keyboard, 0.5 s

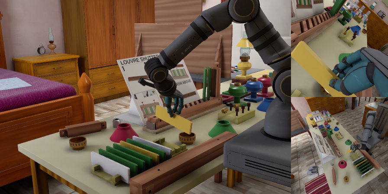R 89 361 1140, -6 99 14, 75 -5 66, 3, tips 13 31 104, 20 47 105, 5 47 105. Base. Camera 479, -1 25 97, 100 3 0

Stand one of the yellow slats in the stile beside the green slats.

> d37 r25 w79 i17 e8 j8 x3
